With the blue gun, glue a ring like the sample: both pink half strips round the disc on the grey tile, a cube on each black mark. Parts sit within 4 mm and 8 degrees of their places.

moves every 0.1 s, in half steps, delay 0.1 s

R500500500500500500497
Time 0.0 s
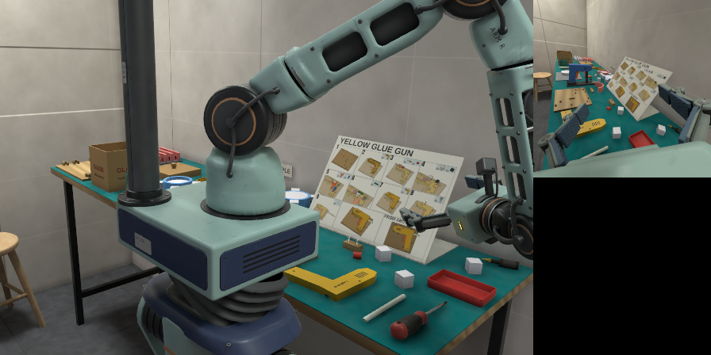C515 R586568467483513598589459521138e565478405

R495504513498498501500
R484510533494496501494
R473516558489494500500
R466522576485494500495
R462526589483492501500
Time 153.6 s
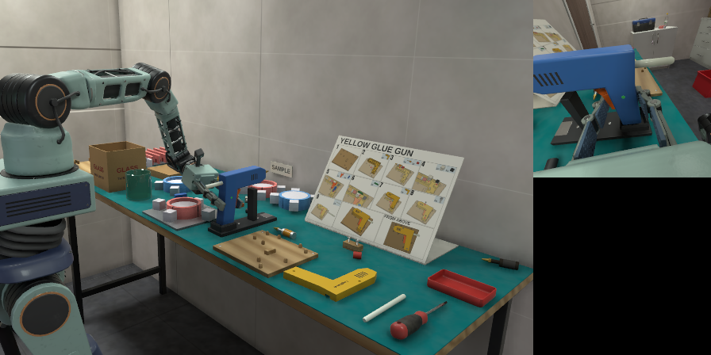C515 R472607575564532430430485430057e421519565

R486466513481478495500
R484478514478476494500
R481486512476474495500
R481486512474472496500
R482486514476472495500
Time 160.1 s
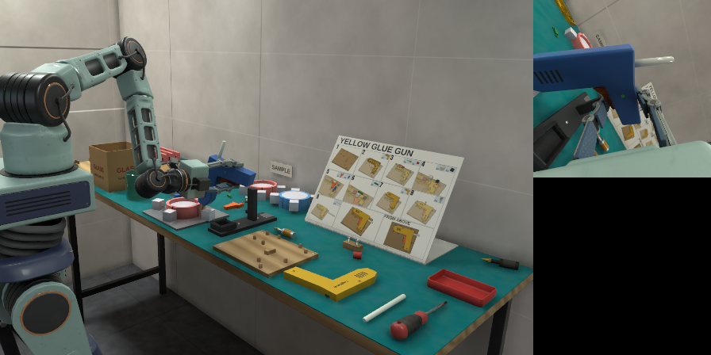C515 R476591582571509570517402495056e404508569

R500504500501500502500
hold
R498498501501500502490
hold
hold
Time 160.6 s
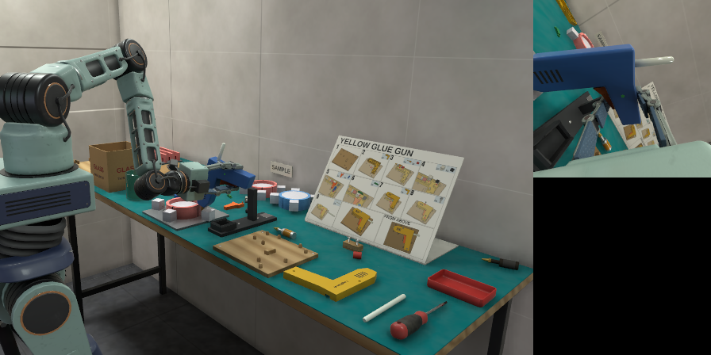C515 R476592582571509570518402495052e405508569

hold
hold
hold
R504478498500500500509
R505456496e488462492
R504454494507508501500
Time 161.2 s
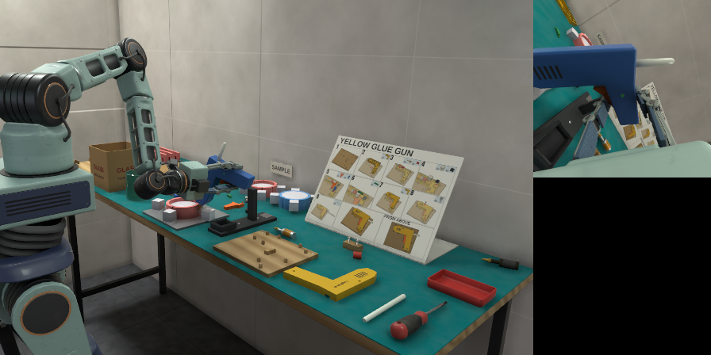C515 R477589582571509570518402495057e403503568

R503466497516516502504
R504486498520522502500
R501500497523524503500
R498506496523526503500
R498508496523526503500
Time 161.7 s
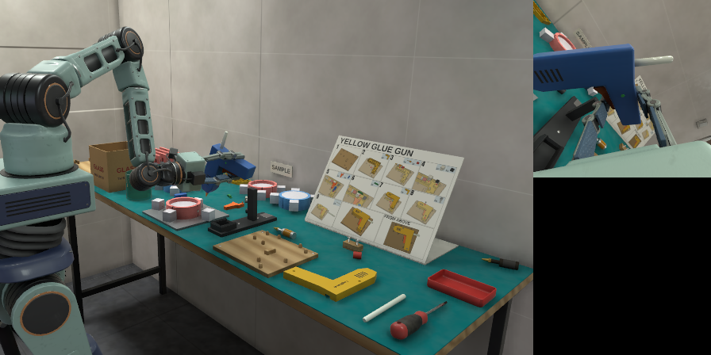C515 R477584581582501557517404476056e403501567

R498508496524526505500
R498506496522524506500
R498506496524524505500
R498508496524524505500
R498508496524526505500
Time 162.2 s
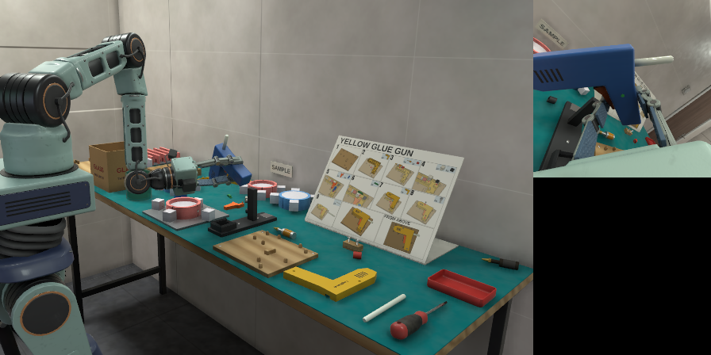C515 R477586580594494534511413452056e405503568

R498506496524526505500
R497506497523524503500e501510502
R498508496523524503500
R498508496524526505500
R498508496524526505500
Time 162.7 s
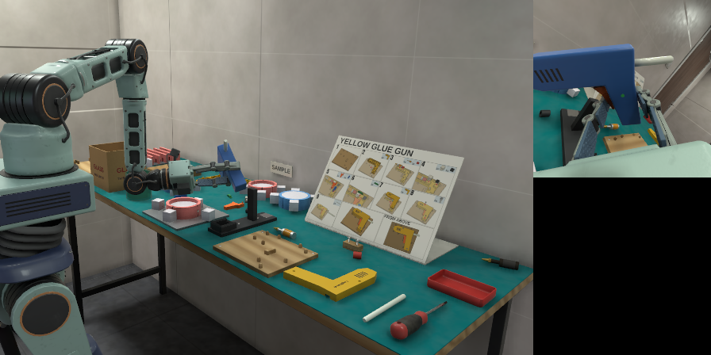C515 R476588579599492507499426433056e407506568

R497508497523524503500
R497508497523524503500
R498506496523526503500
R498506496524526505500
R498508496523524503500
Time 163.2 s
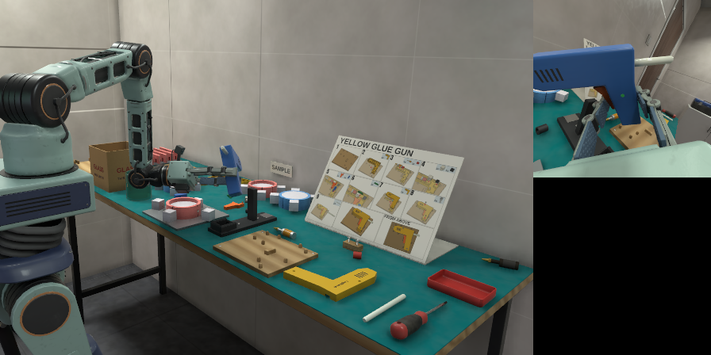C515 R475591578598497480482442421056e410508567

R498508496523526503500
R498508495523526503500
R498508496523526503500
R498508496523524503500
R498508496523524503500
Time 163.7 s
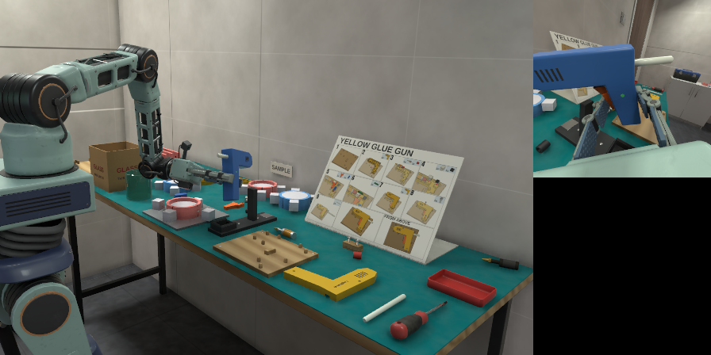C515 R475593576590507456463459417056e414510566

R496508495525526502500
R496508495525526502500
R498508496523526503500
R497510497524526505500
R497518497523526503500
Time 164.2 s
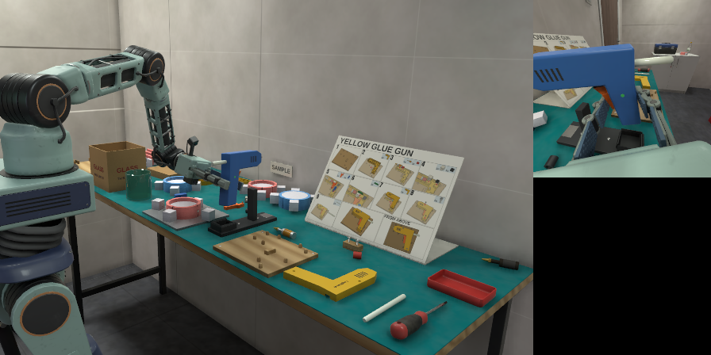C515 R474596575575522438443475422056e419511564

R498528496520522502500
R498540496512514501500
R500542500504504500500
R498528501
hold
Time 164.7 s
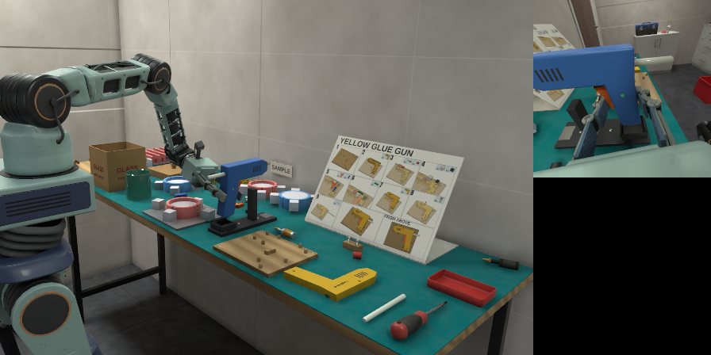C515 R473605575565531431432483428056e421518564

R500498500
hold
R500500500
R497508499498500496500
R497518497495500493500
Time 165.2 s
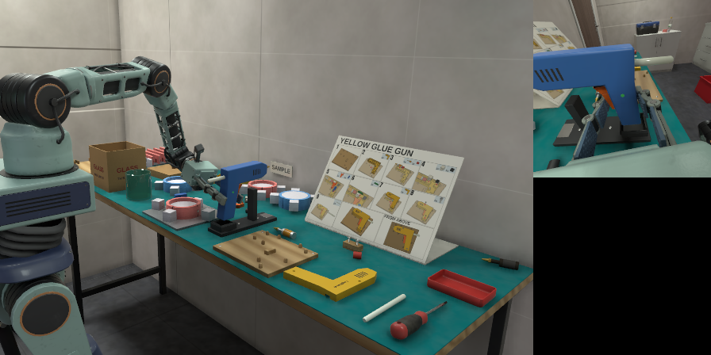C515 R473606575566531431433483428056e421519565

R497524497493500494500
R497526499
R499524498
R500520500
R500510500
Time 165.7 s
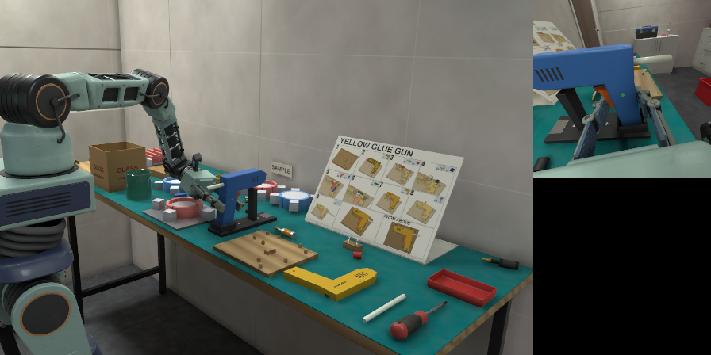C515 R472613574566527430432483429056e419528566

hold
hold
R500500500500500500520
hold
hold
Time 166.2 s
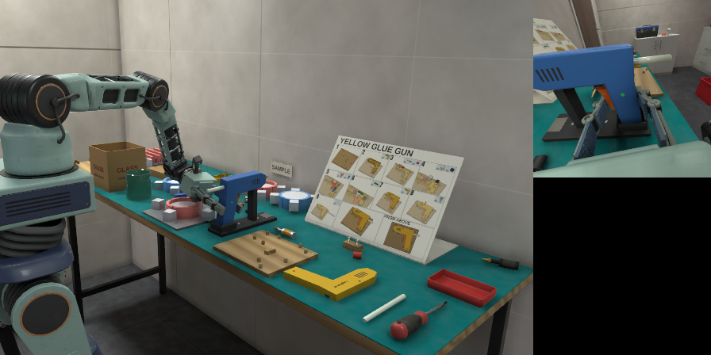C515 R472613574567527430432483429064e419528566

hold
hold
hold
R492496508
R477486523
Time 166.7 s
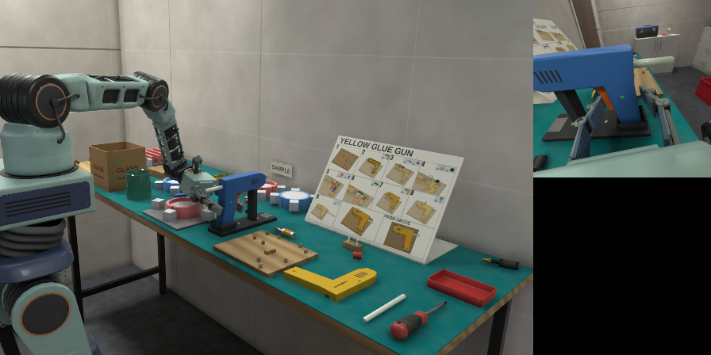C515 R472613575567527430432483429076e419528566

R460476539501500502497
R446470552503500503500
R432476558510498509489
R425488557518494516500
R420496552523492523486
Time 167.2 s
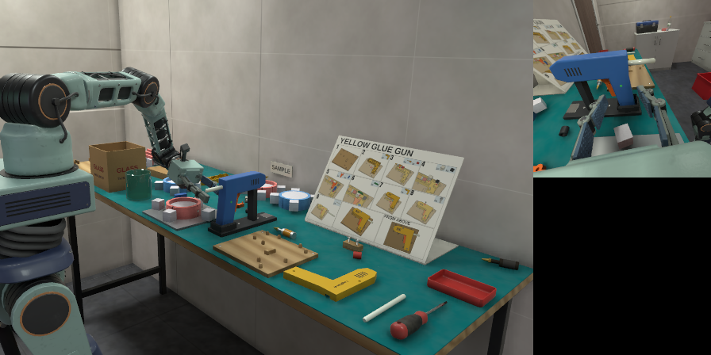C515 R456607589566537434435484426063e411523569

R419500550524494525500
R419500550524494525485
R419502550526494524500
R421502550526494524484
R419500550524492525500
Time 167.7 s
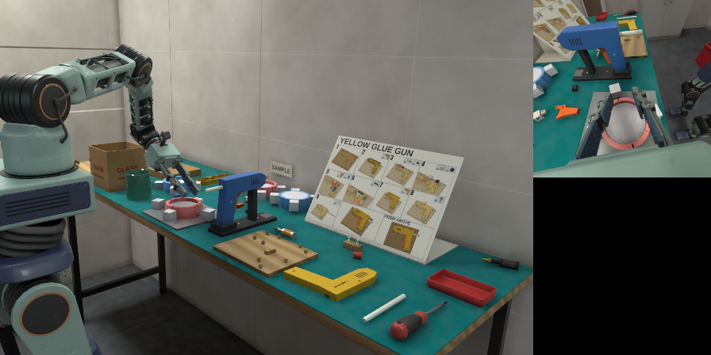C515 R434607603558565451444489418037e408509568

R421500550524492525484
R419500550524494525500
R419500550526494524485
R423500549524494525500
R431498543520494522493
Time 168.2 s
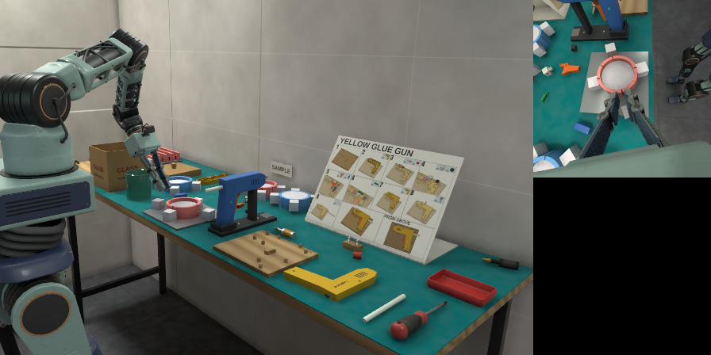C515 R411607616544585472451496413011e407501566

R448500531516494517500
R466500522511496510500e511494495
Re512502497
R501502502501500502500
hold
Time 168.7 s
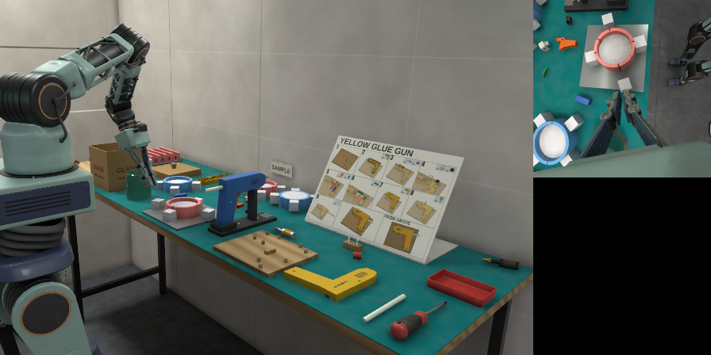C515 R404607621537591480454500411006e408499566

hold
R494516496
R487534495
R484550494
R487558495
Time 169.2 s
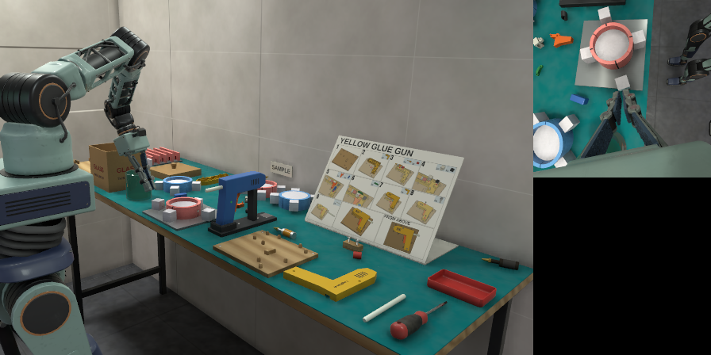C515 R401614620537591480453500411006e407503567

R494552496
R500540496
R510520493
R522506490
R530500489
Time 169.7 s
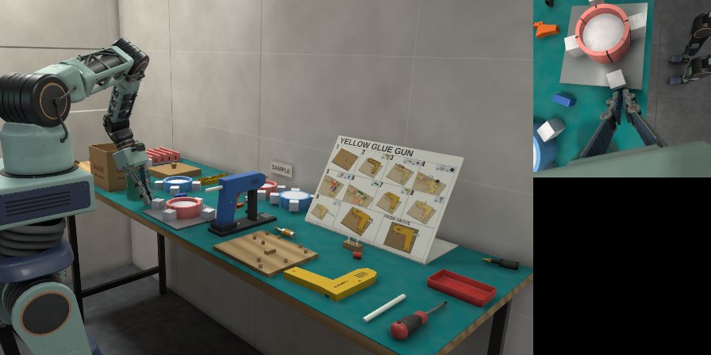C515 R403622619538590480453500411006e407507568

R530500489
R529500487
R529500487
R522498490
R516500493
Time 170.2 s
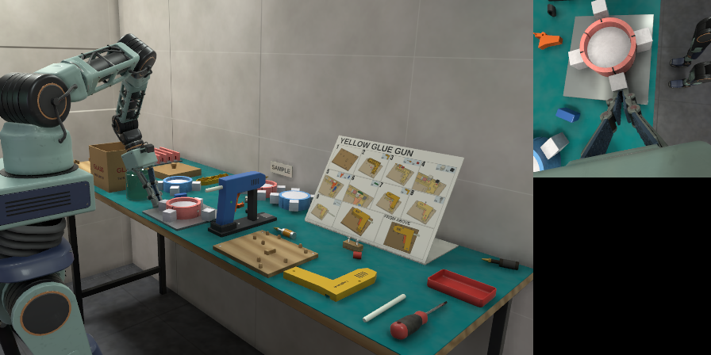C515 R411622615537591480454500411006e412505566

R509500496
R502496499500500500515
R493482503
R489464505500500500540
R501444497501500502533
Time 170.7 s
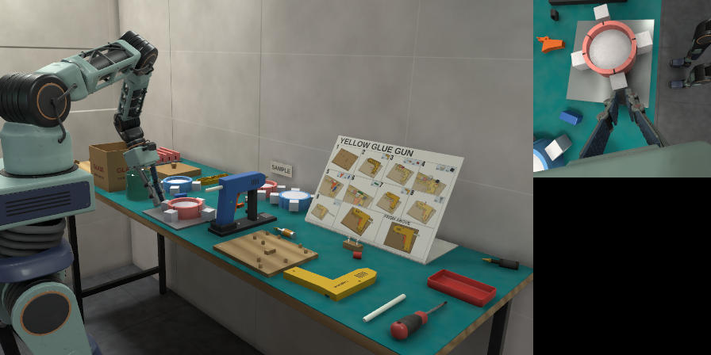C515 R411619616537591480454500411029e413502565

R523436488
R553452472502500504500
R576476460503500507500
R588490453504502509500
R587496453501500508500
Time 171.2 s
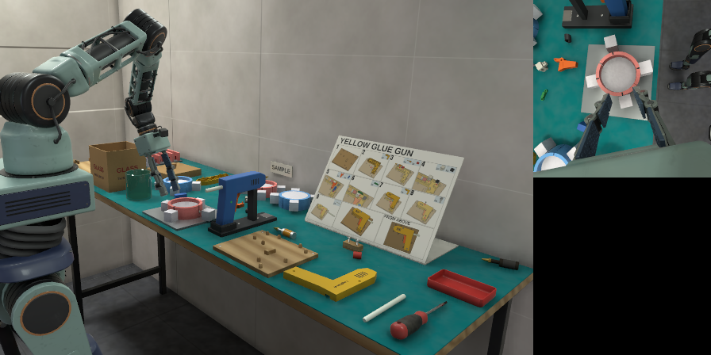C515 R426608607533593483453501412049e425488553

R587504453501500508500
R588514451503500507500e562490447
R586518452503500507500
R579524457503500507500
R564534466502500505500
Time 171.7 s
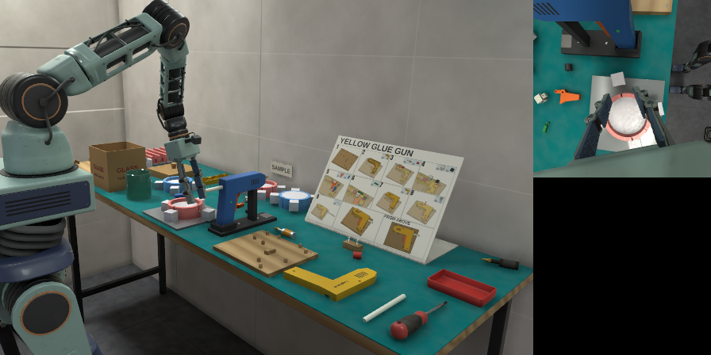C515 R449612595526596487454500411049e440486539

R545544474
R525544487
R513540494
R505522498
R502508499
